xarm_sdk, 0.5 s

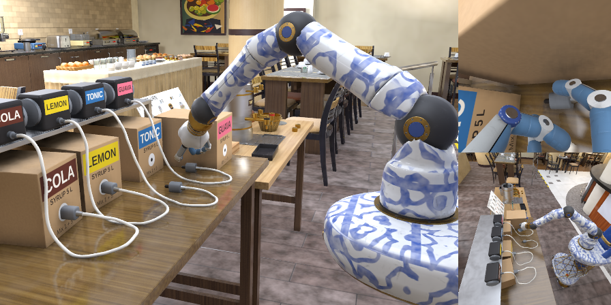R 722 -299 877, 52 -58 -63, -58 31 -76, 48, tips 0 29 102, 29 17 147, -30 17 146. Base. Camera 102 902 1252, 36 -89 -28, -93 -37 0
arm.set_servo_cartesian([722.3, -298.8, 877.1, -129.7, -9.9, -129.8])
arm.set_gripper_position(290)
arm.move_thumb(0.0, 28.8, 102.4)
arm.move_index(29.1, 17.1, 147.0)
arm.move_middle(-29.7, 16.9, 146.4)
base.move(0.0, 0.0, 0.0)

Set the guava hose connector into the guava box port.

arm.set_servo_cartesian([738.8, -309.6, 834.0, -129.2, -8.2, -129.1])
arm.set_gripper_position(288)
arm.move_index(29.2, 17.2, 147.0)
arm.move_middle(-29.2, 16.4, 146.7)
